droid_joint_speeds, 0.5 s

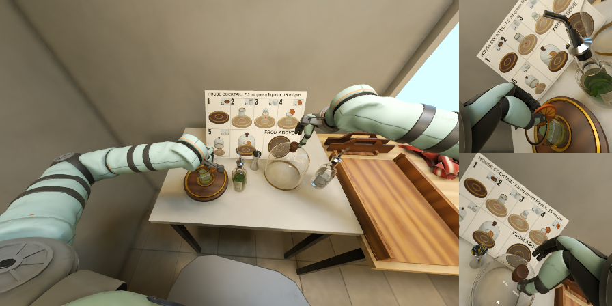R joints 83 61 -68 110 85 -79 97, 534 -119 219, -1 18 -98, 100 4 0, 50, tips 13 8 104, 17 70 105, 3 70 105. L joints 51 56 -52 130 72 -114 116, 438 173 117, 1 2 -100, -100 -9 -1, 0, tips 13 -33 104, 17 -45 105, 3 -45 105. Torso joints 279. Base. Head 13 43. Camera 119 18 565, 65 16 -74, 22 -98 -2

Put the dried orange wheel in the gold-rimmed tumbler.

[-0.11, -0.06, -0.04, 0.00, -0.19, 0.06, 0.05, 0.54, 0.000, 0.013, -0.001, 0.000, -0.011, 0.000, 0.000, -0.005, 0.000, 0.00, 0.00, 0.00, 0.00, 0.00, 0.00, 0.00, 0.87, 0.000, 0.022, 0.001, 0.000, -0.019, 0.000, 0.000, -0.017, -0.001, 0.000, 0.000, 0.000, 0.000, 0.00, 0.00]
